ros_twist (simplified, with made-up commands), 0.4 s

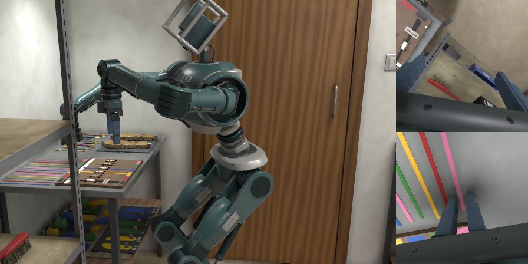R 511 -318 16, 0 0 -100, -46 -89 0, 15. L 401 162 231, 0 0 -100, 0 100 0, 110. Base. Camera 582 1465 582, -33 -91 -26, -94 34 0

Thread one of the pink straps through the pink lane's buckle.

right_twist: {linear: {x: 0.000, y: -0.001, z: -0.012}, angular: {x: 0.00, y: 0.00, z: 0.00}}
right_gripper: {position: 0.015}
left_twist: {linear: {x: 0.000, y: 0.000, z: 0.000}, angular: {x: 0.00, y: 0.00, z: 0.00}}
left_gripper: {position: 0.110}
cmd_vel: {linear: {x: 0.000, y: 0.000}, angular: {z: 0.000}}
